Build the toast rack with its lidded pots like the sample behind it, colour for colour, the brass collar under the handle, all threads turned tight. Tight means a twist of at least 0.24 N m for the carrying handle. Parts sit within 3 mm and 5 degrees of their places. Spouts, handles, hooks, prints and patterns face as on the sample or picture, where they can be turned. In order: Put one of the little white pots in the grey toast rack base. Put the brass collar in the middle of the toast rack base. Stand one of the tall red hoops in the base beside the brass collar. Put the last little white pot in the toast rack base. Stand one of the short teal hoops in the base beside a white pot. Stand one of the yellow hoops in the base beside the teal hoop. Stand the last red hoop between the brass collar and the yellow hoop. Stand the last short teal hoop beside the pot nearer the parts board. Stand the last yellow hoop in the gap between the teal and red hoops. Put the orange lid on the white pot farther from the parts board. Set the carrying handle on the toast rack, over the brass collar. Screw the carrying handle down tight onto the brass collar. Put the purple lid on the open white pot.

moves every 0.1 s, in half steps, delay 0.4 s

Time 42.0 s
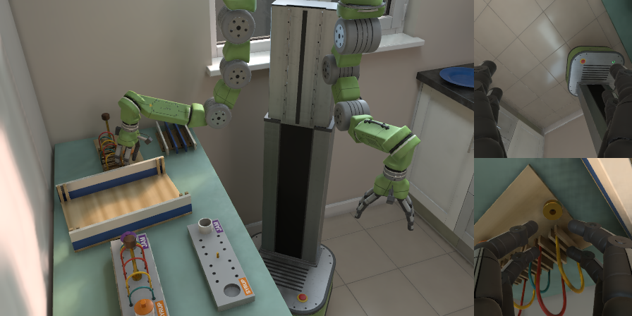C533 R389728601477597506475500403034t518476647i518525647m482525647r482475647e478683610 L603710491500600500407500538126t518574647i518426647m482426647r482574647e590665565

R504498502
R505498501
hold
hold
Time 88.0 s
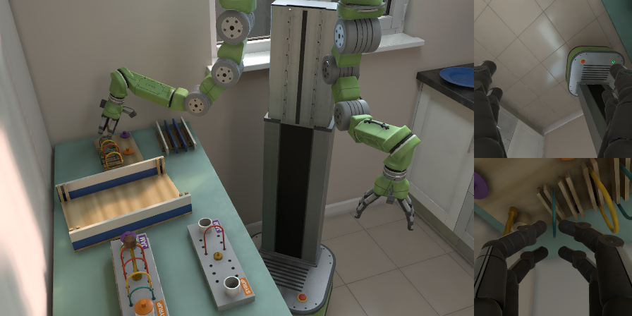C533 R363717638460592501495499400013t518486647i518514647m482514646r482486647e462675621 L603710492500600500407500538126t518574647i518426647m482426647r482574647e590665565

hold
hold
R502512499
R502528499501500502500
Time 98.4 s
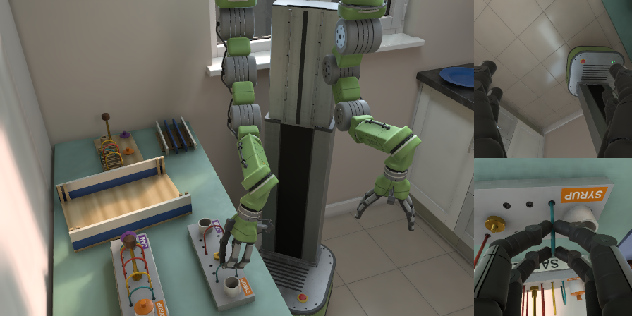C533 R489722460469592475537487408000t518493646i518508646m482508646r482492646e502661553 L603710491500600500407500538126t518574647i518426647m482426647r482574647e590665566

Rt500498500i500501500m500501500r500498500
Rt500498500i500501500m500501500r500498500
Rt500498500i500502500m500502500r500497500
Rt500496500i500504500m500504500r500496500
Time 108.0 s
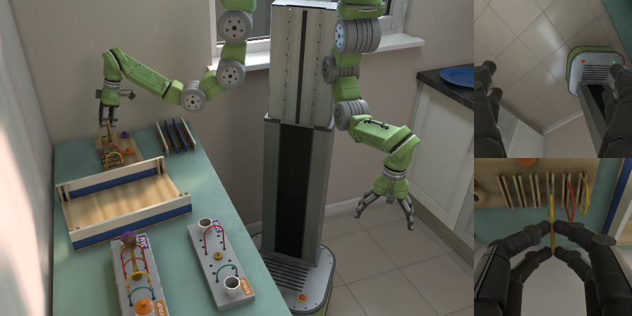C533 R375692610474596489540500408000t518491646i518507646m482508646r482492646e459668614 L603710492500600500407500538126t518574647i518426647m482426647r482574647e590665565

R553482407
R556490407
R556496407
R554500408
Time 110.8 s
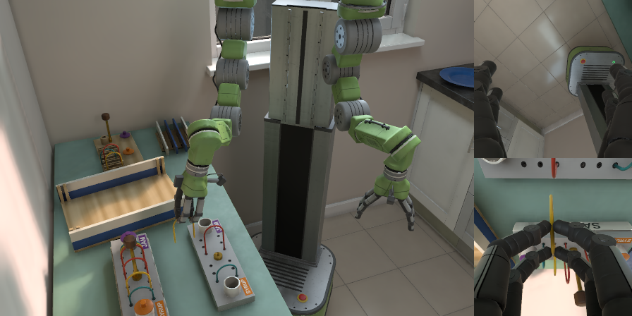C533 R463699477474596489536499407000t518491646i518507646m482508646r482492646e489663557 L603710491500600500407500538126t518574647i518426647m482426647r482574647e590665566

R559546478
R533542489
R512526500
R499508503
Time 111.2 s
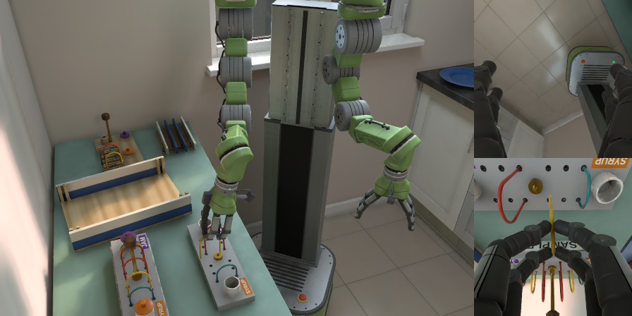C533 R482706468474596490534499406000t518492646i518508647m482508647r482492646e497659551 L603710491500600500407500538126t518574647i518426647m482426647r482574647e590665566

R498500504497500499500
hold
hold
hold
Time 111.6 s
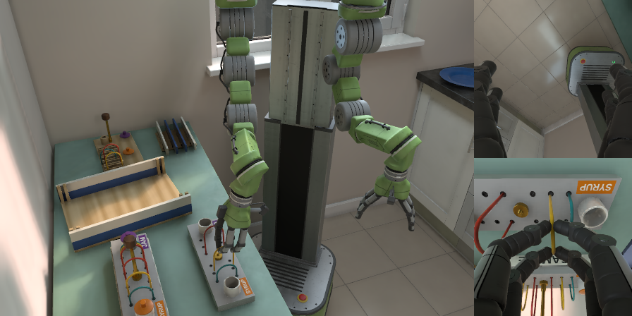C533 R487712466475596489535499406000t518492646i518508647m482508647r482492646e499658550 L603710491500600500407500538126t518574647i518426647m482426647r482574647e590665566

hold
R495498503
R493498504
hold
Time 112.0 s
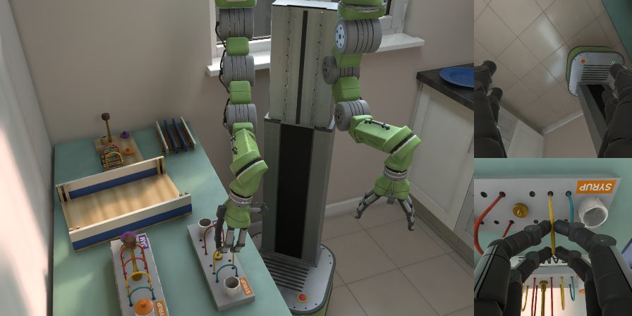C533 R487712466475596488535498406000t518492646i518508647m482508647r482492646e499659550 L603710491500600500407500538126t518574647i518426647m482426647r482574647e590665566

hold
hold
R499500503499502498500
R498502504498502497500
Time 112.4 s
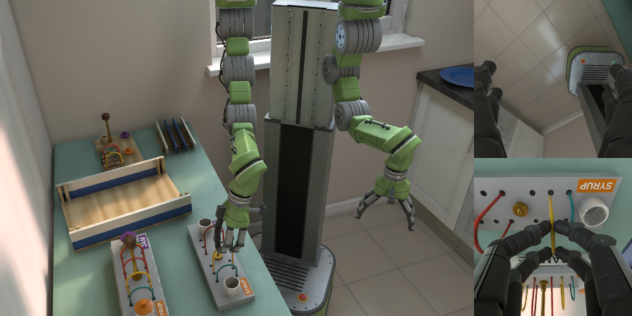C533 R486712466475596488535498406000t518492646i518508647m482508647r482492646e499659550 L603710491500600500407500538126t518574647i518426647m482426647r482574647e590665566

R496506505497502495500i500491496m500490496r500509496
R496508505
R499506505499502498500
R500504504
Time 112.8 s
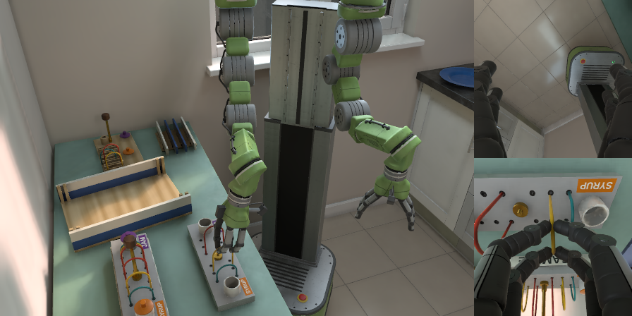C533 R486712466476596488534497406000t518492646i518508647m482508647r482492646e499659551 L603710491500600500407500538126t518574647i518426647m482426647r482574647e590665566

R501506502
R499508503
hold
hold
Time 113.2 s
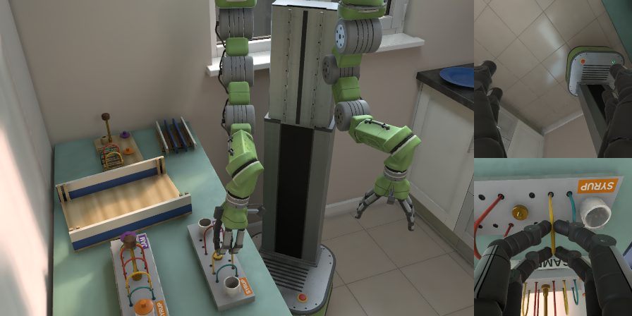C533 R486714466477597487532495406000t518492646i518508647m482508647r482492646e498660552 L603710491500600500407500538126t518574647i518426647m482426647r482574647e590665566

hold
R499500503500496500500
R499504503498494501500
R499504503498492501500
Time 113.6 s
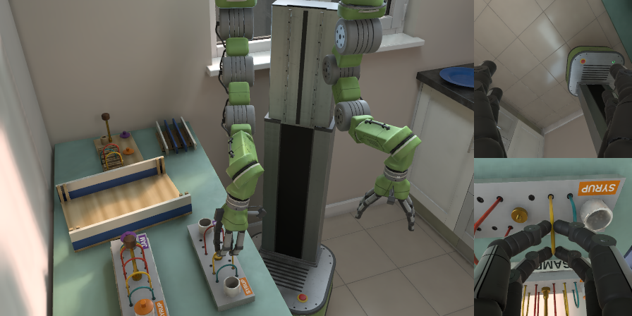C533 R486716466477597487533495406000t518492646i518508647m482508647r482492646e498660552 L603710491500600500407500538126t518574647i518426647m482426647r482574647e590665566

R499504503500492500500
R499508503500494500500
R499510505500496500500t500504498i500492497m500493497r500507497
Rt500501499i500497499m500498499r500503499
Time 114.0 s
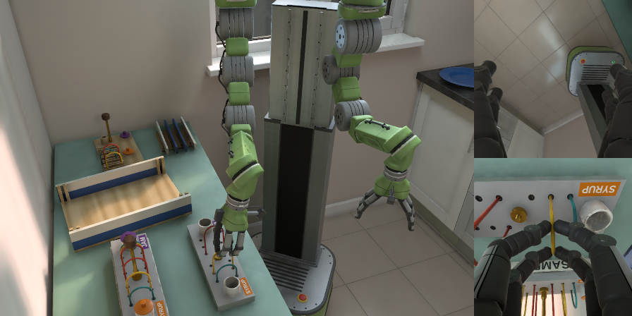C533 R486716466477596486536495407000t518492646i518508647m482508647r482492646e498661552 L603710491500600500407500538126t518574647i518426647m482426647r482574647e590665566

R499502503t500499500i500501500m500501500r500500499
Rt500499500m500502500r500499500
Rt500498500i500501500m500502500r500499500
Rt500497500i500502500m500503500r500498500
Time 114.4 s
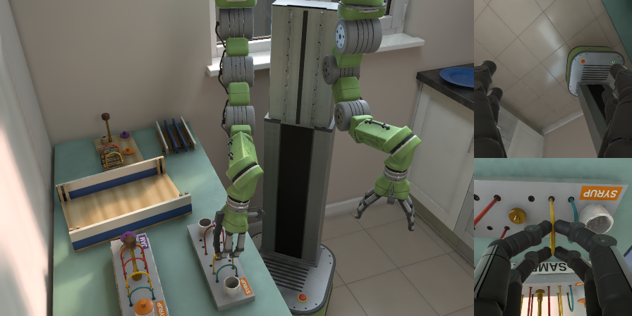C533 R486718466478596485539495408001t518492646i518509647m482508646r482491646e498661553 L603710491500600500407500538126t518574647i518426647m482426647r482574647e590665566

Rt500496500i500504499m500504500r500496500
Rr500497500
Rm500503500
hold
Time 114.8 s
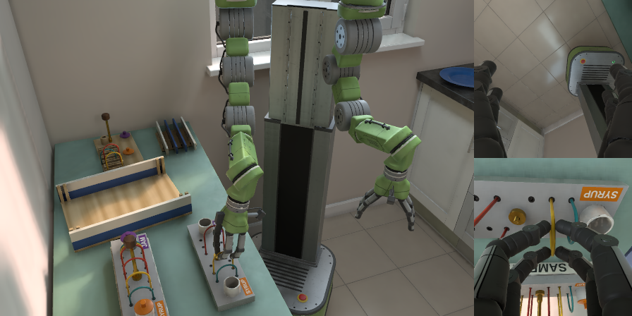C533 R486718466478596486539495408006t518489646i518511647m482510647r482489646e498661553 L603710491500600500407500538126t518574647i518426647m482426647r482574647e590665565

Rt500499500
hold
hold
R498498504r500499500
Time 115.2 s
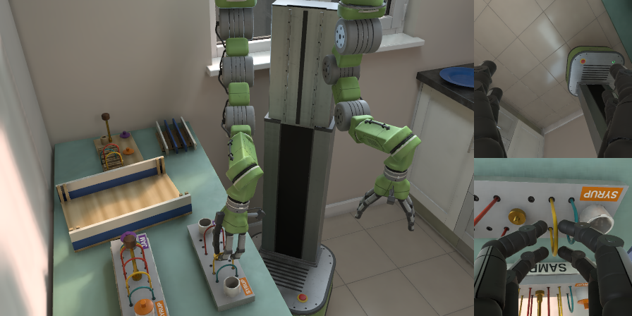C533 R486718466478596486539495408012t518487646i518514646m482514647r482486646e498661553 L603710491500600500407500538126t518574647i518426647m482426647r482574647e590665566

R497498507
R497498507
R497498507
hold
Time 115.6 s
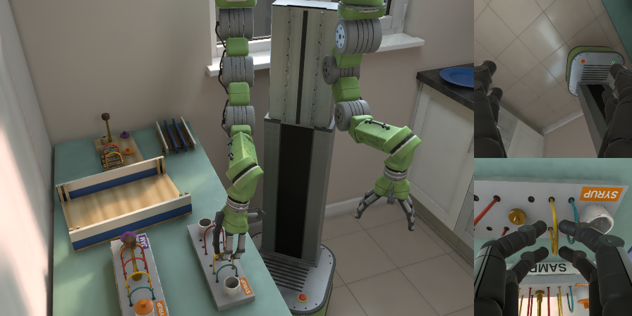C533 R486718466478596486539495408013t518486646i518514646m482514647r482486646e498661553 L603710491500600500407500538126t518574647i518426647m482426647r482574647e590665566

hold
hold
R499486503
R499472505
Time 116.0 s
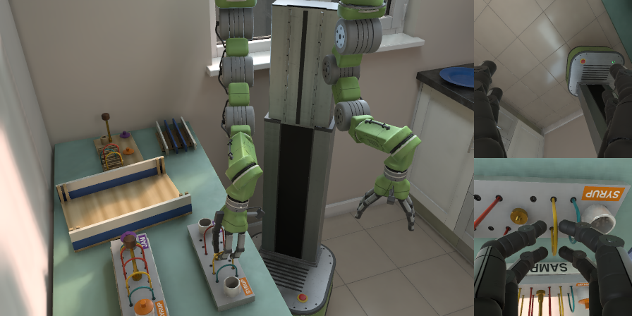C533 R486718467478596486539495408013t518486646i518514646m482514647r482485646e498662554 L603710491500600500407500538126t518574647i518426647m482426647r482574647e590665566

R496460509
R489454516
R471448534
R451446553502500499500
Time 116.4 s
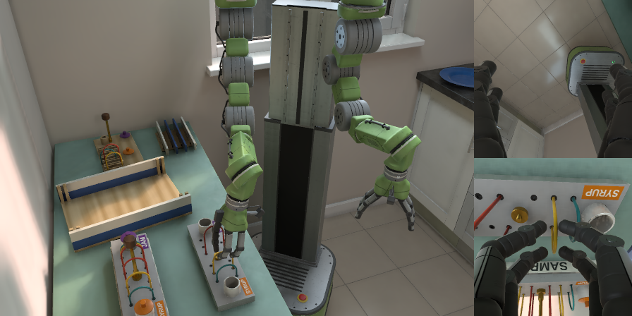C533 R486715467478596485539495408013t518486646i518514646m482514647r482485646e498662554 L603710491500600500407500538126t518574647i518426647m482426647r482574647e590665565

R437454569
R430462578503500498500
R426472582
R424476583503500498500
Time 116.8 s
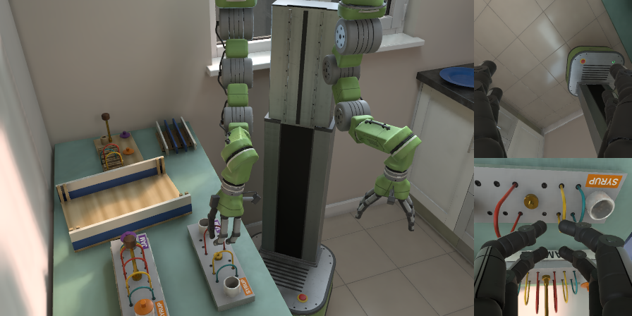C533 R480705474478596485539495408013t518486646i518514646m482514647r482485646e495665558 L603710491500600500407500538126t518574647i518426647m482426647r482574647e590665566

R424482583
R424488583503500498500
R425492585
R424494586504500500500
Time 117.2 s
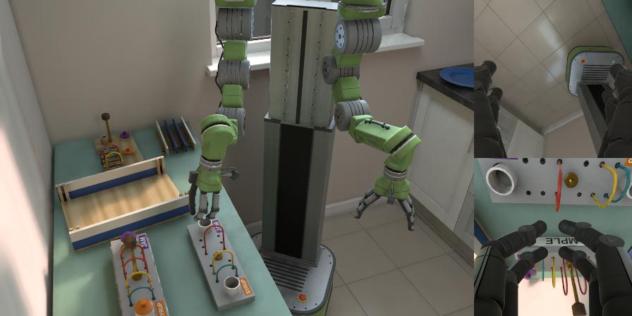C533 R465698491480597486540495408013t518486646i518514646m482514647r482485646e489670568 L603710491500600500407500538126t518574647i518426647m482426647r482574647e590665565

R424496586504500500500
R425498588
R426500587504500500500
R426500587
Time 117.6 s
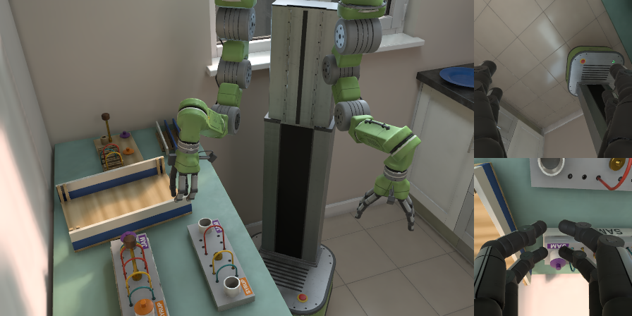C533 R450696508481597487540495408013t518486646i518514646m482514647r482485646e485673580 L603710491500600500407500538126t518574647i518426647m482426647r482574647e590665565

R428500586
R428500586502500499500
R428500586503500498500
R431502587
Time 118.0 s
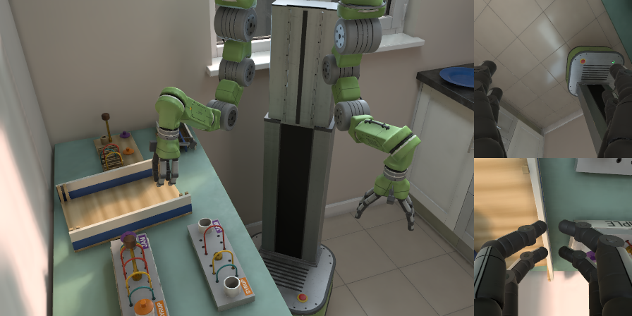C533 R434696527482598489540497408013t518486646i518514646m482514647r482485646e482674589 L603710491500600500407500538126t518574647i518426647m482426647r482574647e590665565

R432500588
R432500588503500501500
R430500589504500500500
R432502588
